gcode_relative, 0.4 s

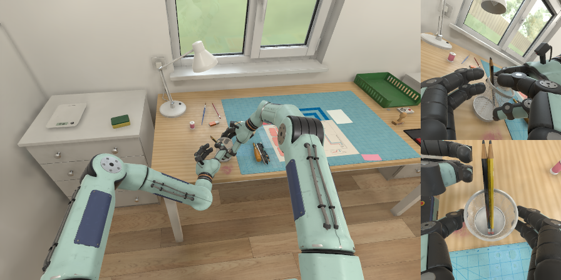R 791 -169 65, 10 58 -81, 99 -16 0, 90, tips 0 -57 177, 15 55 178, -15 55 178. L 760 -106 119, 96 -30 1, -25 -79 56, 21, tips 0 23 159, 15 -21 160, -15 -21 160. Camera 52 -10 856, 71 -8 -70, -12 -99 0

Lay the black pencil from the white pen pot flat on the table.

T1 G91 G1 X0.0 Y0.0 Z0.0 A0.0 B0.0 C0.0 S75.1
T1 M100 (thumb) 0.0 7.4 -0.4
T1 M100 (index) 0.0 -9.0 0.0
T1 M100 (middle) 0.0 -9.0 0.0
T2 G91 G1 X0.0 Y0.0 Z0.0 A0.0 B0.0 C0.0 S21.3
